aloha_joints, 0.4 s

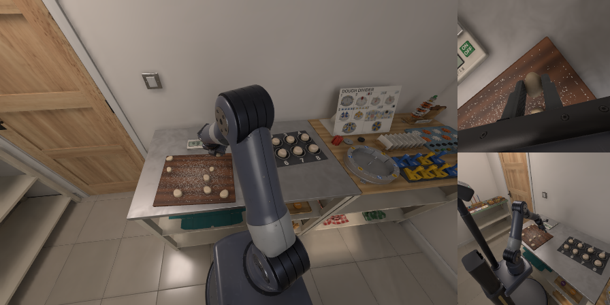R joints -18 41 89 -28 38 67, 570 97 89, 34 -20 -92, -49 -87 1, 26. Torso joints 543. Base. Head -10 48. Camera 19 140 707, 66 -12 -74, -18 -98 0
[-0.311, 0.714, 1.547, -0.488, 0.663, 1.176, 0.24, 0.543, 0.000, 0.000, 0.000, -0.176, 0.839]

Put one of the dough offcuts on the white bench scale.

[-0.272, 0.772, 1.432, -0.331, 0.602, 0.712, 0.23, 0.543, 0.000, 0.000, 0.000, -0.176, 0.839]
